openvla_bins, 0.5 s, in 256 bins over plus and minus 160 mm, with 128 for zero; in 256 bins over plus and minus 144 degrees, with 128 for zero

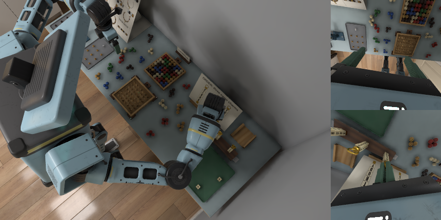R 195 43 1221, 3 33 94, -99 -11 7, 4. L -245 -309 1194, 3 33 94, 58 77 -29, 110. Base. Camera 1310, -3 -33 -94

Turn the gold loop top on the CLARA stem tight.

128 128 128 128 128 128 75 128 128 128 128 128 128 255 128 128 128
